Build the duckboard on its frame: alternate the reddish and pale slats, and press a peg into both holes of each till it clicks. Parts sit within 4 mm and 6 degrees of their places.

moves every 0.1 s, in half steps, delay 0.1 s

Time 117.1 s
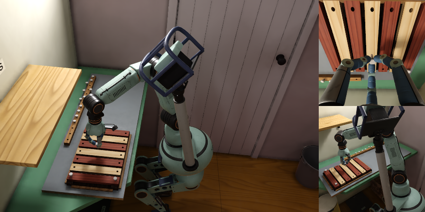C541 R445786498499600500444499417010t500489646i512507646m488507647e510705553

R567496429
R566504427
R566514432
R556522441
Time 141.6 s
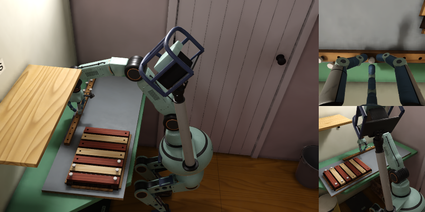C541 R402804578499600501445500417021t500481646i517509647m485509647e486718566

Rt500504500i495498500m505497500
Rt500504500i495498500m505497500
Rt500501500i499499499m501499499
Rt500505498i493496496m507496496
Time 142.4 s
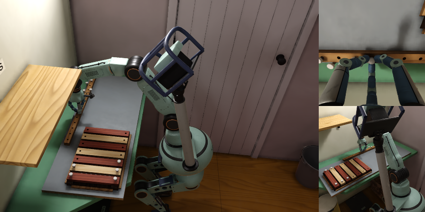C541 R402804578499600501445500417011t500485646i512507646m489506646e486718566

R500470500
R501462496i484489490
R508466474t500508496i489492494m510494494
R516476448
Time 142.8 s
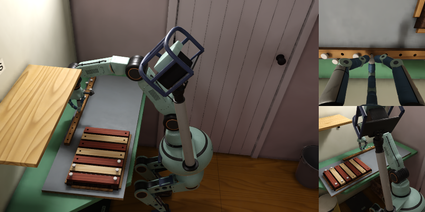C541 R402798578499600501445500417011t500485646i512507646m490506646e487717566

R525486424
R529490410
R532492405
R530494408t500510496i488492493m511494494
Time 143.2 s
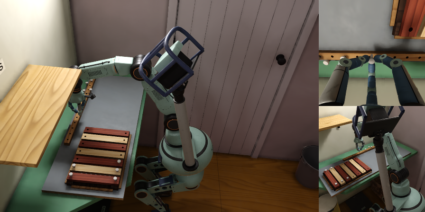C541 R407794562499600501445500417011t500485646i512507646m490506646e493713561

R530496406t500511494i486491491m513493492
R530496406
R530494406t500512494i485490491m514493492
R530494406m514492491
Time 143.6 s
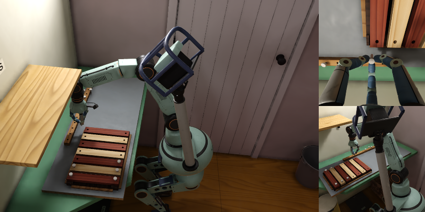C541 R414793541499600501445500417011t500485646i512507646m490506646e498710557

R532494405t500513494i484490490m515491491
R532494405
R523496406
R514496403
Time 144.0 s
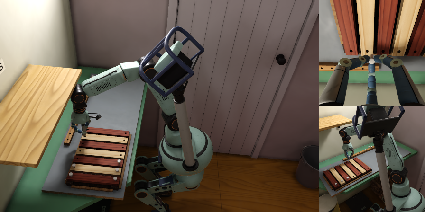C541 R421792521499600501445500417011t500485646i512507646m490506646e500710553

R501496401
R489496403497500499500
R483498417
R480500435
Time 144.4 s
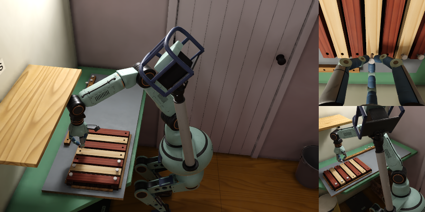C541 R422791499499600500445500417011t500485646i512507646m490506646e495714545

R486506458
R492508477
R497506492
R499504498
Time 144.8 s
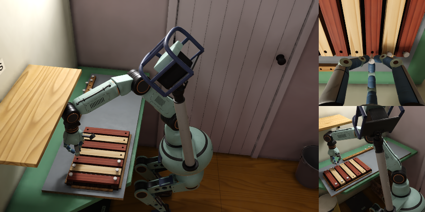C541 R418792488499600500445499417011t500485646i512507646m490506646e490719538

hold
hold
R501510502501500497500
R501520502
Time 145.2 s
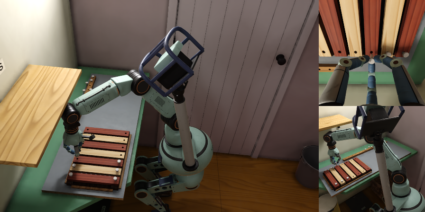C541 R419793488500600500445500417011t500485646i512507646m490506646e489719538

R498522501501500497500t500513493i484489490m515492491
R500520500
R499522498
R499522498
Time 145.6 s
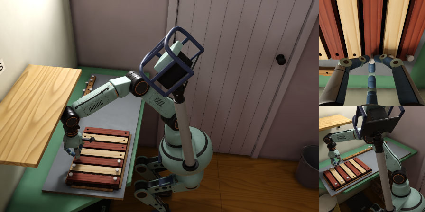C541 R419797489501600501445501417011t500485646i512507646m490506646e488720538

R500520500
R501518502
R500512500
hold
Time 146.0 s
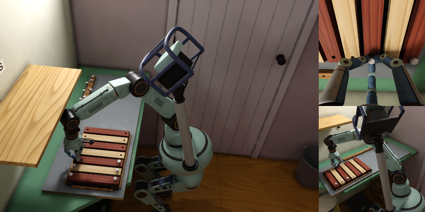C541 R418800489501600500445501417011t500485646i512507646m490506646e488720537

hold
R500502500t500507497i492494496m507496496
R500500500t500501500i499500500m501500500
R500500500t500498500i502501500m498501500
R500496500t500496500i503502500m497502500
R500486500t500489500i509505500m489506500
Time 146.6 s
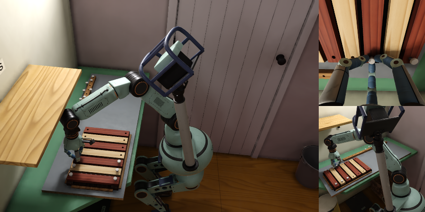C541 R418800489501600500445501417014t500484646i513508647m489507646e488720537

R499476503i509505500m489506500
R497472518t500494500i507504500
R496474537m496502500
R490482565
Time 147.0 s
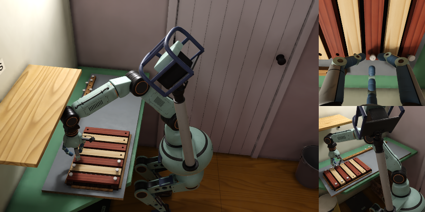C541 R418796490501600501445501417034t500474646i522513647m479512646e489720538

R487496587
R484502598
R484504598
R484504598501500502500
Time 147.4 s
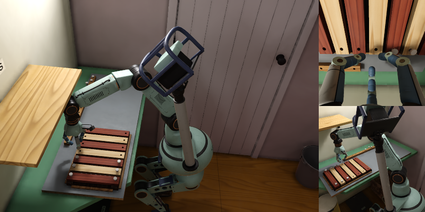C541 R416794507501600500445501417036t500474646i523513647m478513646e491716546

R482504599
R484506596
R484506598
R486506597
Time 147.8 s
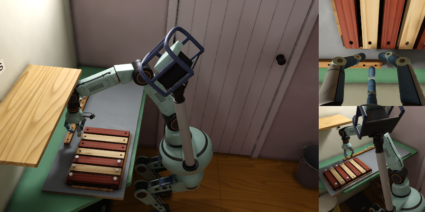C541 R412795529500600500445500417036t500474646i523513647m478513646e493714553

R486506597
R485506596
R486506597501500502500
R484506598
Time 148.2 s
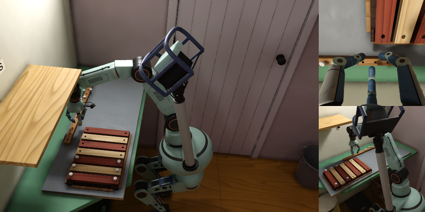C541 R409796550500600500445500417036t500474646i523513647m478513646e493713558

R484506598
R484508596
R485506594
R487506582
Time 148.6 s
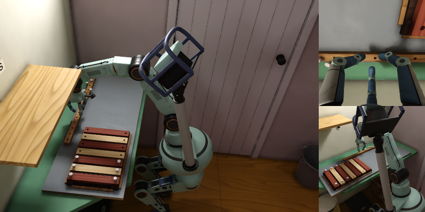C541 R405798572500600500445500417036t500474646i523513647m478513646e490715564

R491504568
R494504546
R496502527
R497500511
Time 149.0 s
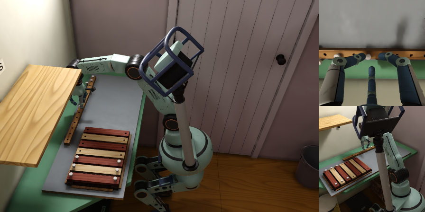C541 R403799587500600500445500417036t500474646i523513647m478513646e487718569

R499500504
hold
hold
hold
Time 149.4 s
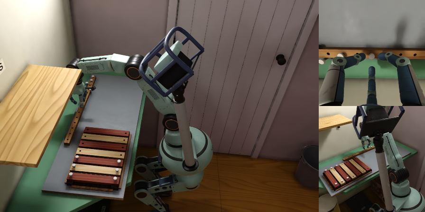C541 R403799589500600501445500417036t500474646i523513647m478513646e486718569

R501514497t500504500i496498500m503498500
R501526497
R500526500498500501500t500504500i496497500m503498500
R500518500t500504500i496497500m504498500
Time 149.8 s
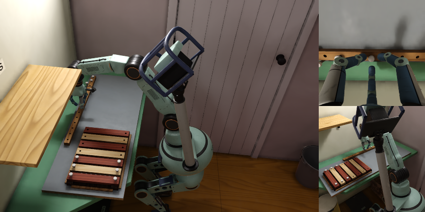C541 R403802589500600500445500417030t500478646i520512647m480512646e486718569

Rt500504500i496497500
R500502500t500504500i495498500m504498500
Rt500504500i495498500m504498500
Rt500504500i495498500m504498500
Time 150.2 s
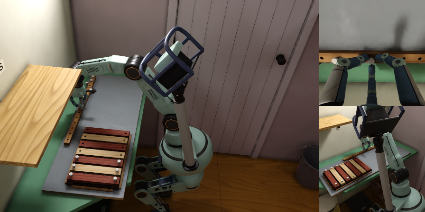C541 R403804589499600500445499417020t500482646i515509647m484510646e485719569

Rt500504501i495497500m504498501
Rt500504500i495497499m504498500
Rt500499500i500499499m504497500
Rt500505497i493496496m506496496
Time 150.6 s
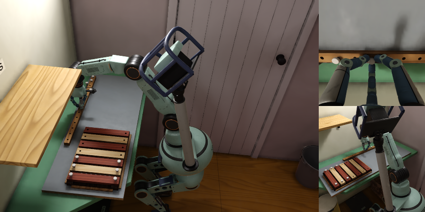C541 R403804589499600500445499417014t500485647i512507647m487508647e485719569

R500500500t500510494i487492492m512493492
R500490500t500511495
R500480500m511494494
R500468500
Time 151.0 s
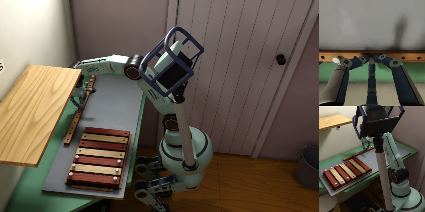C541 R403803589499600500445499417011t500486646i511507646m488507646e486718569

R503462497
R517468475
R537478452
R552484430
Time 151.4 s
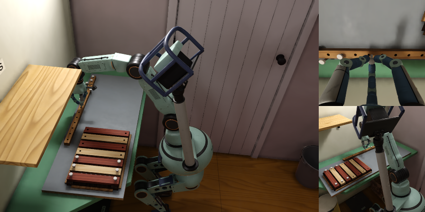C541 R407795583499600500445499417011t500486646i511507646m488507646e491714567

R561490418t500510495i487492492m511493493
R566494413
R566496413t500512494i485491491m513492492
R566494413t500513493i484490490m514491491
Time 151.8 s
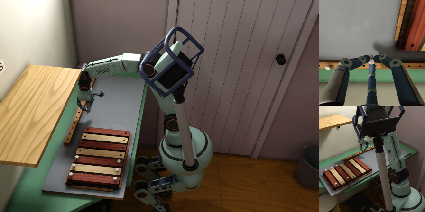C541 R419794567499600500445499417011t500486646i511507646m488507646e502708562

R566494413t500514493i483489490m515490491
R564494413
R564496415499500498500
R564496415
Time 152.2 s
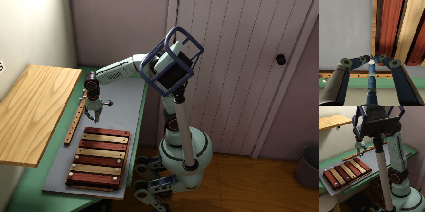C541 R434793548499600500445500417011t500486646i511506646m488507646e515704560

R566496413
R566494413
R564494413
R563496411
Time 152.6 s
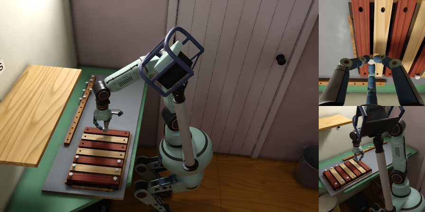C541 R448792529499600500445500417011t500486646i511506646m488507646e524701563

R563496411
R565496411
R563496416
R557498424
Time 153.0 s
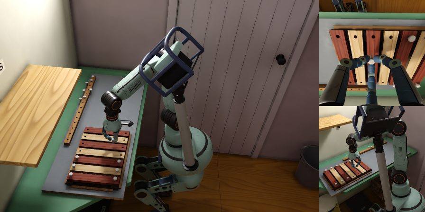C541 R464790508499600500445499417011t500486646i511506646m488507646e524701566

R547500438
R530504458
R515508476
R505508490t500512494i487490491m513492492
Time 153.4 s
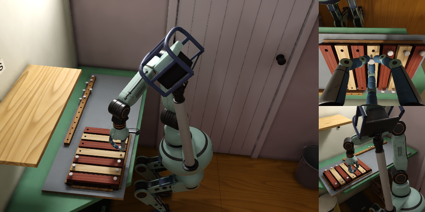C541 R471791498499600500445499417011t500486646i511506646m488507646e522702565

Rt500510495i489492493m510494494
hold
hold
R501510497499500496500
R501518497498500494500
